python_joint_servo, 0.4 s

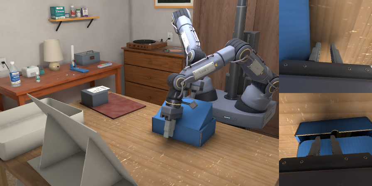R joints -28 27 6 107 -42 47 56, 456 -36 106, 33 1 -94, -5 100 0, 26. L joints -26 63 -5 55 -24 58 -54, 650 -9 39, 26 1 -97, 96 5 26, 26. Torso joints 463. Base. Camera 1479 532 570, -72 -61 -33, -64 77 -1
right.servo_j([-0.486, 0.480, 0.100, 1.867, -0.728, 0.814, 0.977])
right.gripper.move(0.026)
left.servo_j([-0.446, 1.102, -0.085, 0.957, -0.424, 1.013, -0.940])
left.gripper.move(0.026)
torso.move(0.463)
base.move(0.000, 0.000, 0.000)

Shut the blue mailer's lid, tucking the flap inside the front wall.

right.servo_j([-0.394, 0.592, 0.146, 1.719, -0.566, 0.952, 0.804])
left.servo_j([-0.450, 1.096, -0.093, 0.988, -0.433, 0.979, -0.927])
